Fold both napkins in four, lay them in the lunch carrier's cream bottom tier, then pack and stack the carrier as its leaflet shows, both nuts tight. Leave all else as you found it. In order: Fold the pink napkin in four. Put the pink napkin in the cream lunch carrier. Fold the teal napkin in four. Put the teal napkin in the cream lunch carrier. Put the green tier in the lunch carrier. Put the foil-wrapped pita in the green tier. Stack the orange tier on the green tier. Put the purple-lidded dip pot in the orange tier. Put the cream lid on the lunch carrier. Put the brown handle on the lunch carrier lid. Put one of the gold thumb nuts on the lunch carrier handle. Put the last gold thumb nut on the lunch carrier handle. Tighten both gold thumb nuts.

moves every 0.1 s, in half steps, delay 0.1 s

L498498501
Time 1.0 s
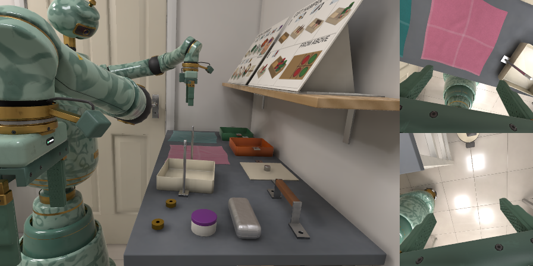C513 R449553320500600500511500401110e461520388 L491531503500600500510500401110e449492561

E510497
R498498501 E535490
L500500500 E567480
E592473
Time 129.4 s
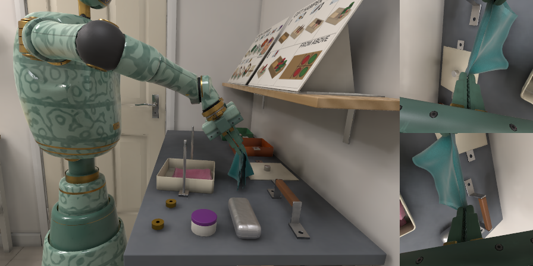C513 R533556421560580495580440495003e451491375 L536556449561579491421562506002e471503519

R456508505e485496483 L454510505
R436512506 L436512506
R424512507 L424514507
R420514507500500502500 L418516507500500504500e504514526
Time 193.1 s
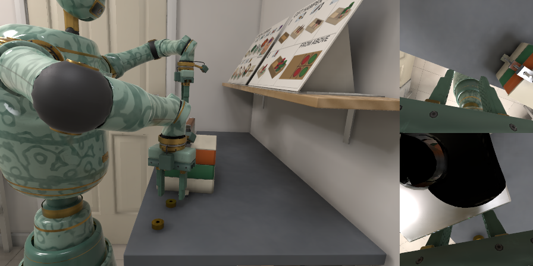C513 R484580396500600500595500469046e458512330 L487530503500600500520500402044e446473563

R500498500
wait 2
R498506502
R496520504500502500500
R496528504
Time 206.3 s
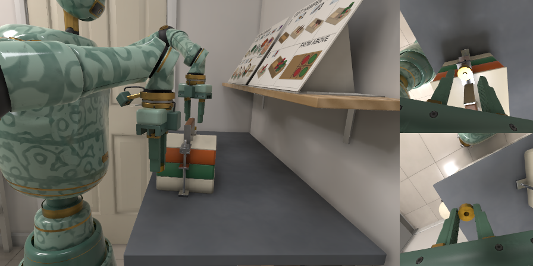C513 R479550374501600500513500599025e437506315 L497543463500600500585500448041e466464525

R514440545500432502500
R522458559500434502500
R527476575500434500500
R529490587500436500500e578492563
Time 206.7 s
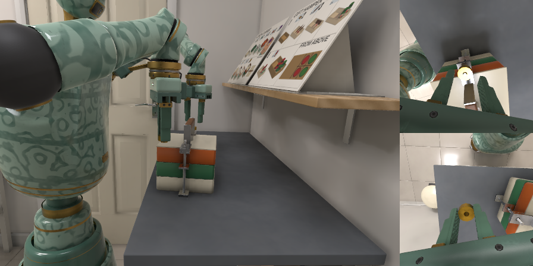C513 R481537383500600500465500594025e449503322 L497543463500600500585500448041e466464525

R532496595500434500500e575492569
R532500595502436498500e569498577
R531506589502438498500e559508574
R525514573502446498500
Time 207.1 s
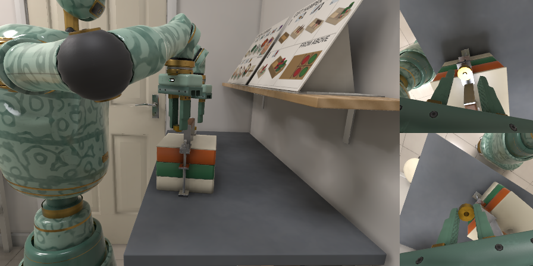C513 R488535402500600499426500567025e465501337 L497543463500600500585500448041e466463525

R516528547502468500500
R507536520
R500526504
R498508500500500498500
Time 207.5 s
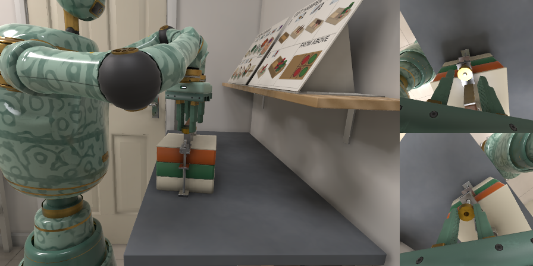C513 R492541412499600500411500546025e472506346 L497543463500600500585500448041e466463525

hold
hold
R498502502
R496504504
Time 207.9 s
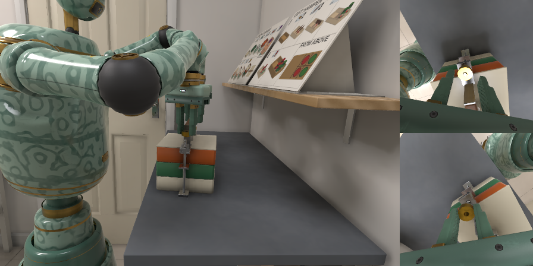C513 R492542412500600500411500546025e472507346 L497543463500600500585500448041e466463525

R494508504
R496508504
R498510502
R500510500
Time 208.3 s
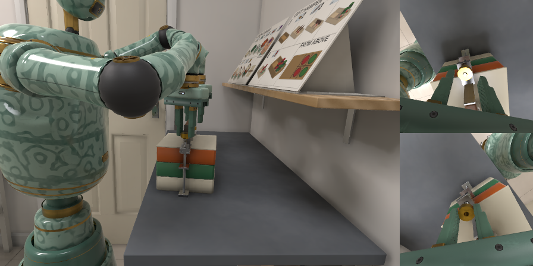C513 R491544413500600500411500546025e472509346 L497543463500600500585500448041e466463525

R498510500
R498498500
hold
R500494500
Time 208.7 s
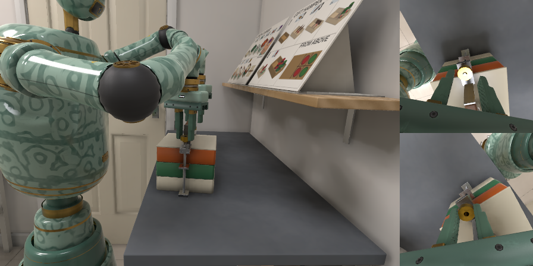C513 R491545413500600500411500546025e471510346 L497543463500600500585500448041e466463525

hold
hold
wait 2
R498500500
R498502500
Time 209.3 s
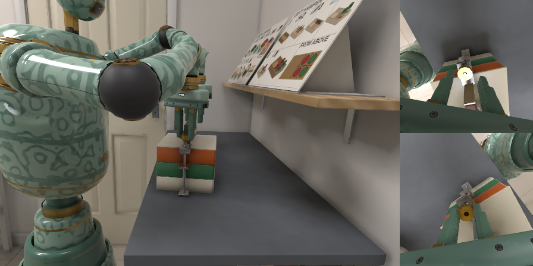C513 R491545413500600500411500546025e472509346 L497543463500600500585500448041e466463525

R500502500
R500502500
R500502500
R498504500
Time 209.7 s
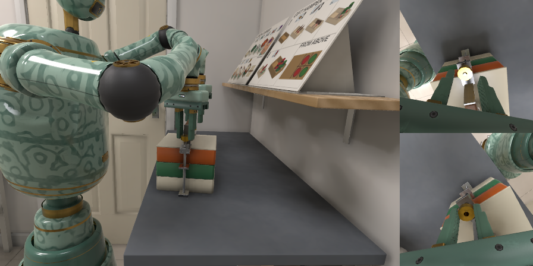C513 R491545413500600500411500546025e471510346 L497543463500600500585500448041e466463525

hold
R500502500
R500502500
R498504502
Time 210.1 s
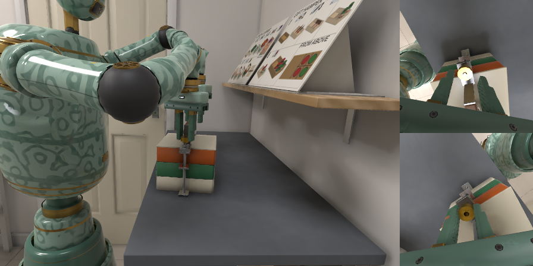C513 R491546413500600500411500546025e471511346 L497543463500600500585500448041e466463525

R498504502
hold
R500502500
R500504500
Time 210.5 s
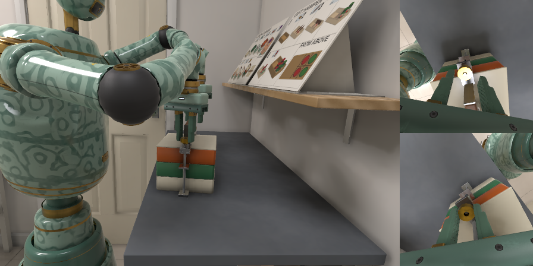C513 R491547413500600500411500546025e471511346 L497543463500600500585500448041e466463525

hold
R500502500
R498502500
R498504500
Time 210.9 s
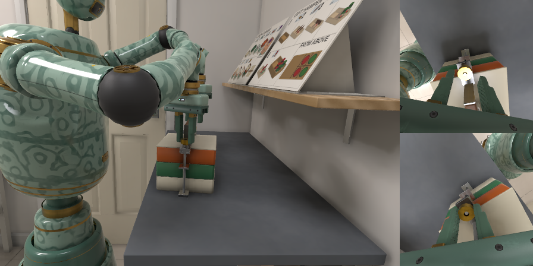C513 R491548413500600500411500546025e471512346 L497543463500600500585500448041e466463525

hold
R500502500
R500502500
R500502502
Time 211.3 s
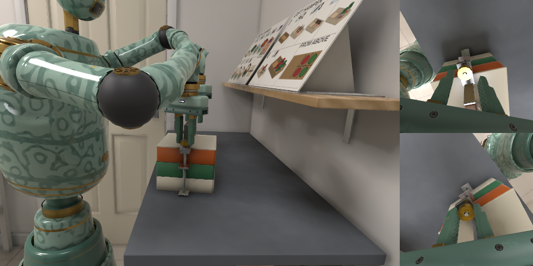C513 R491549413500600500411500546025e471513346 L497543463500600500585500448041e466463525

R500504502
hold
hold
R498502500
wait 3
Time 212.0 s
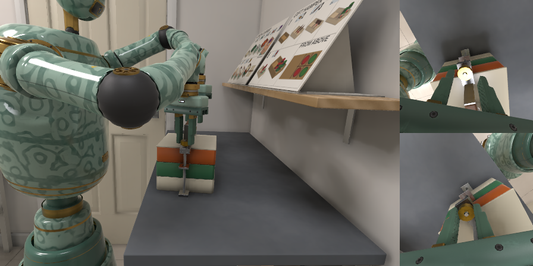C513 R491549413500600500411500546025e471513346 L497543463500600500585500448041e466463525

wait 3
R500504502
R500502500
R500502498
R498502498
hold
R496504500
hold
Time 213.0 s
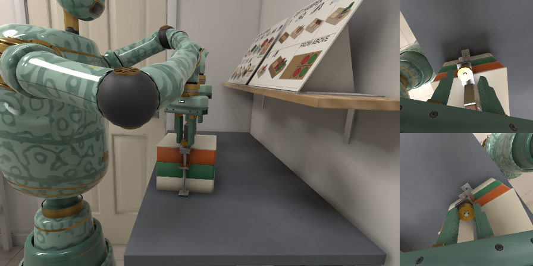C513 R491549413500600500411500546025e471513346 L497543463500600500585500448041e466463525

R496502500
R496502502
hold
R496502504
R498504504
R500502504
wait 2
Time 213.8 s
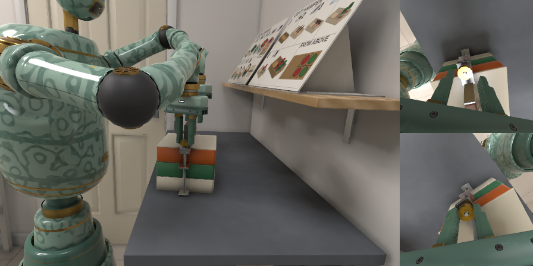C513 R491549413500600500411501547025e471513346 L496543463500600500585500448041e466463525

R502502502
R504502502
R504502500
R502502498
R500502498
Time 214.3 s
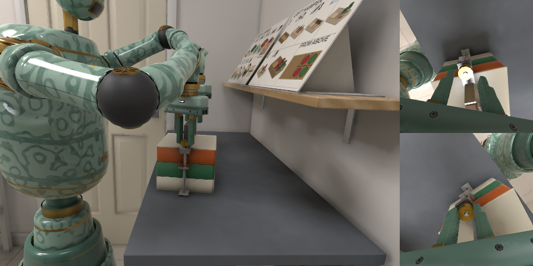C513 R491549413500600500411500546025e471513346 L496542463500600500585500448041e466463525

R498504498
hold
R496502498
hold
hold
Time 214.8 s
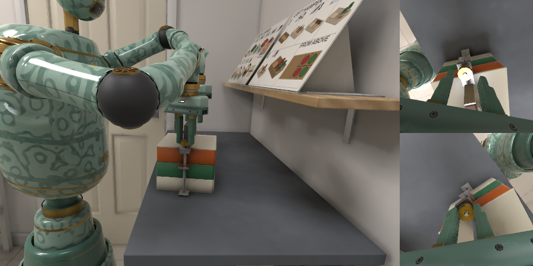C513 R491549413500600500411501546025e471513346 L497543463500600500585500448041e466463525

R496504498
R494504496
R492502496
R492502498
R494504500
R498502502
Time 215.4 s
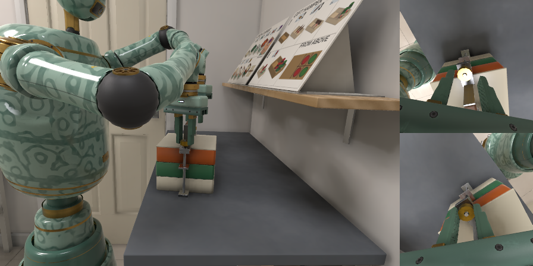C513 R491549413501600500411501546025e471513346 L497543463500600500585500448041e466463525

R498500502
R500498502
R502496502
R502498502
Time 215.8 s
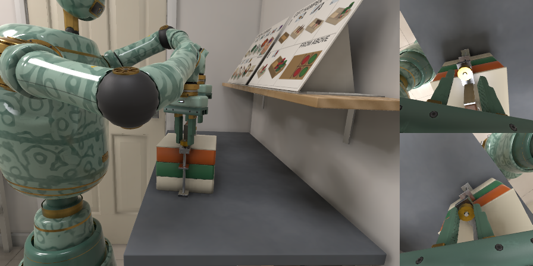C513 R491549413500600500411500546025e471513346 L497543463500600500585500448041e466463525

R502500502
R502502502
R502504502
R500506502
R500504500
R500504502
R498502504
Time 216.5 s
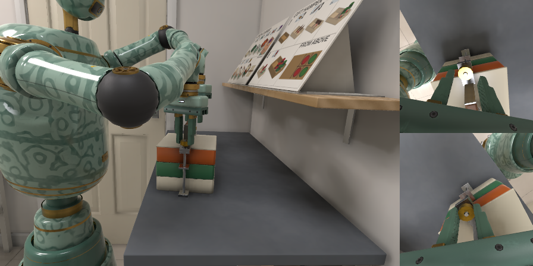C513 R491549413500600500411500546025e471513346 L496543463500600500585500448041e466463525

hold
R498502506
R496502508
R494502510
R494502506
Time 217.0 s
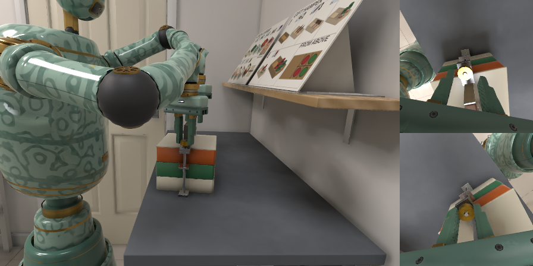C513 R491549413501600499411501547025e471512346 L497543463500600500585500448041e466463525

R496502502
R496502500
R498500498
R498496498
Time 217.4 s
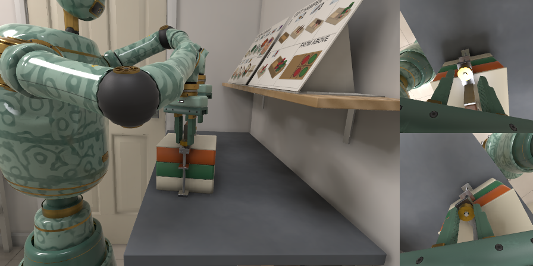C513 R491549413501600499411501546025e471512346 L497543463500600500585500448041e466463525

R500496498500502500500
R500498498
R500500498
R500502496
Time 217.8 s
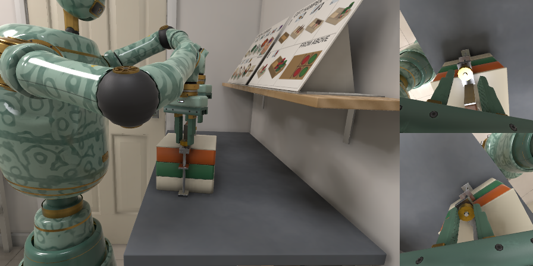C513 R491549413500600500412501547025e471512346 L497542463500600500585500448041e466463525

R500504496
R500506496
R500504498
R504504500
R508504502
R510504500
R510502498500500500500
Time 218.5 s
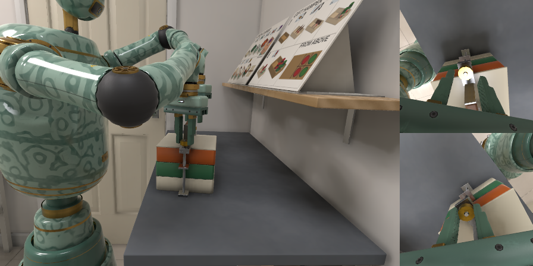C513 R491549413500600500412500547025e471512346 L496542463500600500585500448041e466463525

R510502498
R506500500
R502496500
R498496500
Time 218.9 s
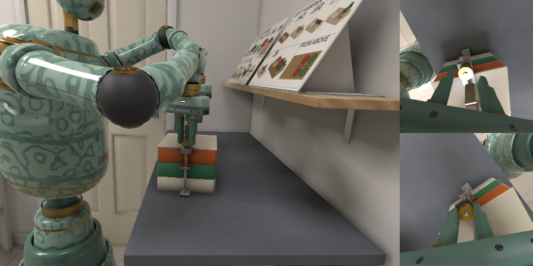C513 R492549413500600500412500547025e471512346 L496543463500600500585500448041e466463525

R498498500
R498500500
R498502500
R498504500
R498506500500498500500
R498504500
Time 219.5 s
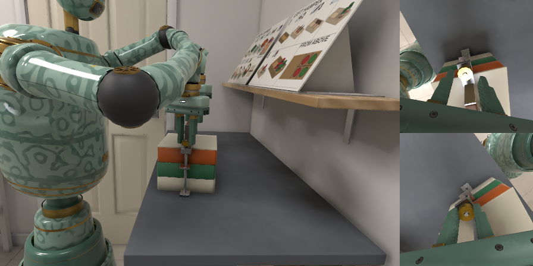C513 R492549413500600500412500547025e471512346 L497543463500600500585500448041e466463525

hold
R500504500
R500502498
R498502498
R500502496
R500504494
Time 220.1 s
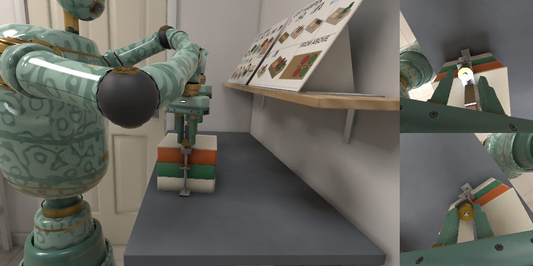C513 R492549413500600500411500546025e471512346 L497543463500600500585500448041e466463525

R500502492
R498502490
hold
R498500492
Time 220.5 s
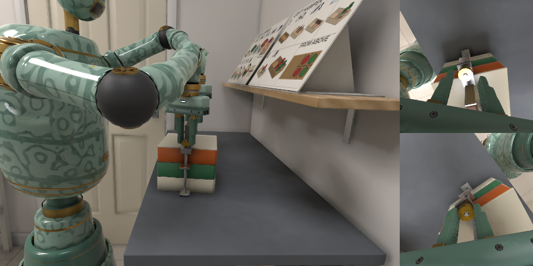C513 R492549413500600500411500546025e471513346 L497543464500600500585500448041e466463525

R500498496
R500496498
hold
R500498498
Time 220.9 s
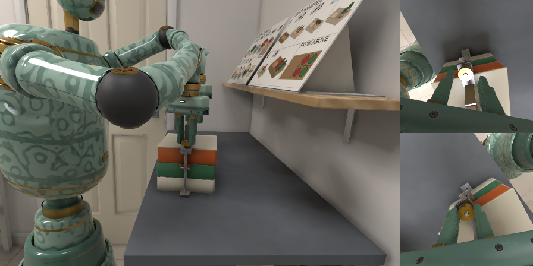C513 R492549413500600500411500546025e471513346 L497543463500600500585500448041e466463525

R500502498
R500504498
R500506498
hold
R500506500
R500504500
hold
R500502500
R498502500
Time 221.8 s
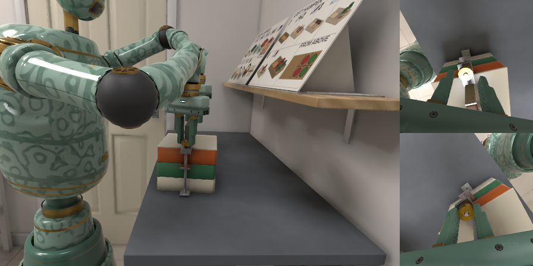C513 R492549413500600500411500546025e471512346 L497543463500600500585500448041e466463525

R498502498
R496504498
R494502498
hold
R490504496
R488502498
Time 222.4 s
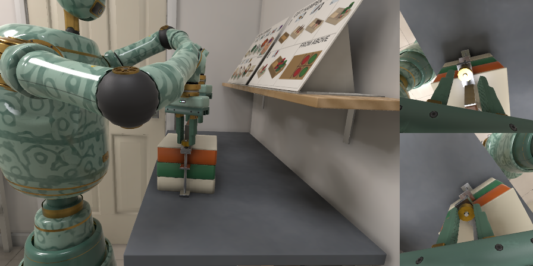C513 R492549413500600500411500546025e471512346 L497543463500600500585500448041e466463525

R488502498
R492504500
R496504500
R498504500
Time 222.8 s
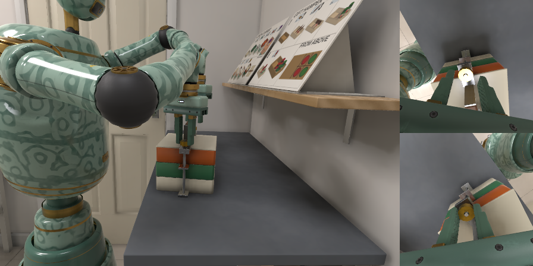C513 R491549412500600500411500546025e470512345 L497543463500600500585500448041e466463525

R500502500
R502502500
hold
R502504500
hold
R500502502
hold
R498504504
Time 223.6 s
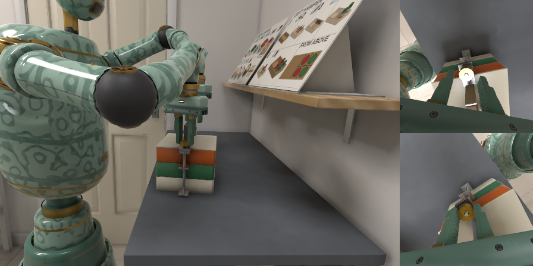C513 R491549412500600500411500546025e471512346 L496542463500600500585500448041e466463525

hold
R498502508
R498502510
hold
R496500508
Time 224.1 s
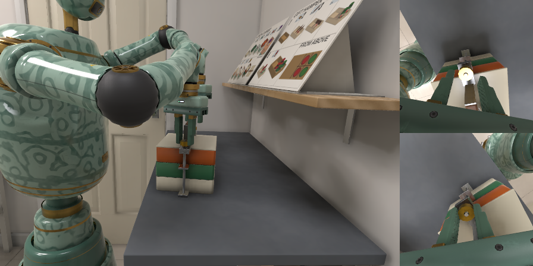C513 R491549412500600499411501546025e471512346 L497543463500600500585500448041e466463525

R496498504
R496496502
R496498500
R496500498
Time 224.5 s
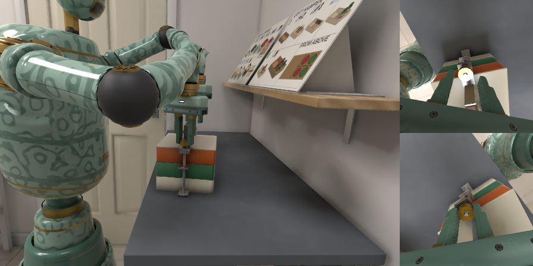C513 R491549413500600499411501546025e471512346 L497543463500600500585500448041e466463525

R496502500
R496504500
R496506500
R498504500
hold
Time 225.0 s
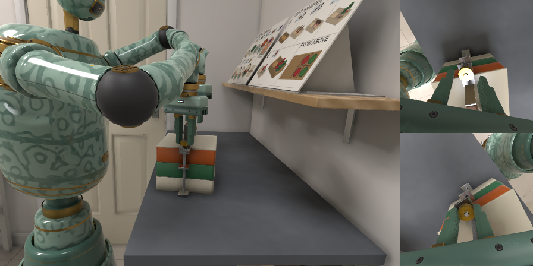C513 R491549413500600500411500546025e471512346 L497543463500600500585500448041e466463525

R500504500
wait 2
R500502500
R502502502
hold
R504504504
hold
